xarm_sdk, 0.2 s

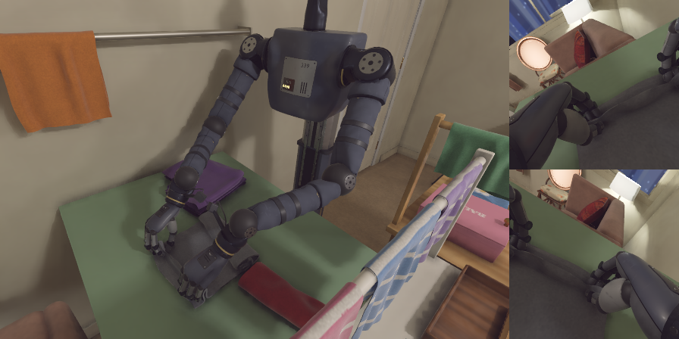R 659 -54 818, 14 20 -97, 99 -10 12, 6, tips 16 40 123, 21 60 124, 4 62 124, -13 59 122, -28 59 109. L 676 99 819, 10 -22 -97, -99 10 -13, 9, tips 15 -36 123, 21 -60 124, 4 -61 125, -12 -57 122, -28 -58 109. Base. Camera 905 490 1441, -65 -55 -53, -66 75 3
right.set_servo_cartesian([659.4, -53.8, 818.0, 172.9, -12.0, 86.0])
right.set_gripper_position(54)
right.move_thumb(15.6, 39.8, 122.5)
right.move_index(20.8, 60.2, 124.5)
right.move_middle(4.1, 61.5, 124.3)
right.move_ring(-12.6, 59.0, 121.9)
right.move_little(-27.5, 59.4, 109.4)
left.set_servo_cartesian([676.3, 99.3, 818.5, -172.6, -11.7, -97.2])
left.set_gripper_position(79)
left.move_thumb(15.5, -36.3, 123.2)
left.move_index(20.6, -59.9, 124.5)
left.move_middle(3.8, -60.5, 124.8)
left.move_ring(-12.3, -56.5, 122.3)
left.move_little(-27.8, -57.9, 109.1)
base.move(0.0, 0.0, 0.0)

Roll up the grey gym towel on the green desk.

right.set_servo_cartesian([660.8, -53.6, 818.8, 173.6, -11.9, 85.3])
right.set_gripper_position(67)
right.move_thumb(14.6, 35.8, 124.5)
right.move_index(20.8, 58.2, 125.5)
right.move_middle(4.1, 58.5, 125.3)
right.move_ring(-12.6, 57.6, 121.7)
right.move_little(-27.5, 61.2, 109.4)
left.set_servo_cartesian([677.7, 99.5, 818.3, -173.3, -11.9, -97.1])
left.set_gripper_position(70)
left.move_thumb(15.5, -36.3, 124.2)
left.move_index(20.6, -57.9, 125.5)
left.move_middle(3.8, -57.5, 124.8)
left.move_ring(-12.3, -56.7, 121.3)
left.move_little(-27.8, -59.9, 109.1)
